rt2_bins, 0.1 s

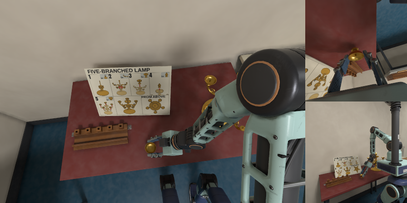R 313 216 62, 0 60 -80, -100 1 0, 54. Base. Camera 214 183 814, 43 3 -90, -2 -100 -4

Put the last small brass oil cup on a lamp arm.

0 131 114 142 129 127 124 173 128 128 128
